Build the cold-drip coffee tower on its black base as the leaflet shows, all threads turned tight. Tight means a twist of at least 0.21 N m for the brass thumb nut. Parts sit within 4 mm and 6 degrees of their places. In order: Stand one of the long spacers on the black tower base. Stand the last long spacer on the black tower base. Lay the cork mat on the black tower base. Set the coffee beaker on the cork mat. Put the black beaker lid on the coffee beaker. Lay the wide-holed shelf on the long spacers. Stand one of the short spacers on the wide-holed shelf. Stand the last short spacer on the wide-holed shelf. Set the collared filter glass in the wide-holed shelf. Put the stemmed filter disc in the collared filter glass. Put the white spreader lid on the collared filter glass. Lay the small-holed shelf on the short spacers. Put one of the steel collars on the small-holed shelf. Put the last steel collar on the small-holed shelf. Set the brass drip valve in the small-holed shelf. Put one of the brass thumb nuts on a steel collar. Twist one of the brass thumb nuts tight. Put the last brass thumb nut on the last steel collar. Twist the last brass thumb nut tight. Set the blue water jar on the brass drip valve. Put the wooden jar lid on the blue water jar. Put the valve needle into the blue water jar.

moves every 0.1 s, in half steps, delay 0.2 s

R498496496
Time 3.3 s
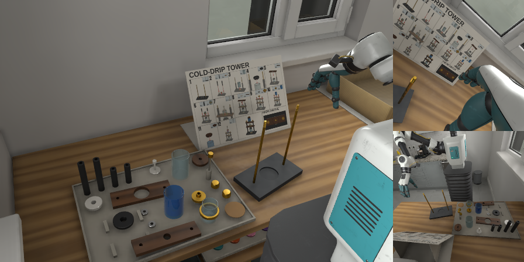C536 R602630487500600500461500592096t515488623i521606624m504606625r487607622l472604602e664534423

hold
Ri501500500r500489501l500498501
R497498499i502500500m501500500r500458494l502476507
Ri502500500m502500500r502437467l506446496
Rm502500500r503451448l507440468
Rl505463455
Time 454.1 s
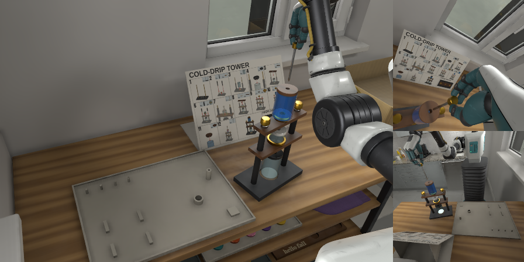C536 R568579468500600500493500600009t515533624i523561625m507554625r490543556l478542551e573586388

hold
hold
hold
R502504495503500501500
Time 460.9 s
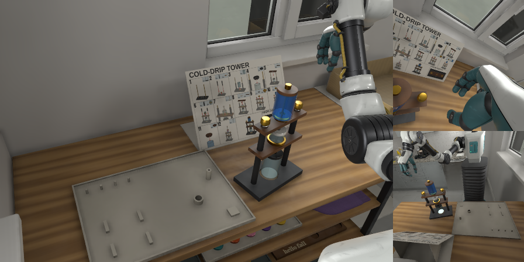C536 R593596474500600499493501600032t515523624i524570625m507571625r490540566l478539560e590598389

done
